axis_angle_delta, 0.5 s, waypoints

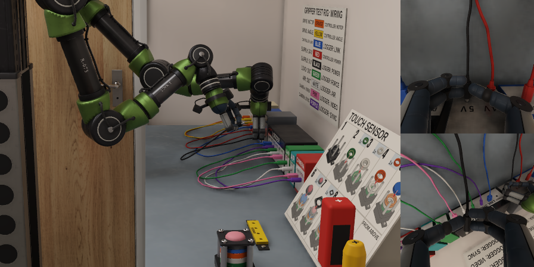R 572 -73 132, 57 24 -79, 14 91 38, 6, tips 0 -12 128, 12 11 130, -12 10 130. L 678 139 40, 0 0 -100, 11 99 0, 4, tips 0 11 125, 12 -9 129, -12 -11 129. Base. Camera 292 -1774 527, 10 97 -23, 100 -9 1

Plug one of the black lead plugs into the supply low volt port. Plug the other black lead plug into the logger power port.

right position: 0.0 0.0 0.0; gripper: 0.0; thumb: 0.0 0.8 -0.4; index: 0.0 -0.7 -0.4; middle: 0.0 -0.7 -0.3
left position: 1.5 0.0 0.2; rotation: -0.11 -0.99 0.00 0.2; gripper: 0.0; thumb: 0.0 -0.8 -0.4; index: 0.0 0.8 -0.5; middle: 0.0 0.9 -0.5
base: 0.0 0.0 0.0
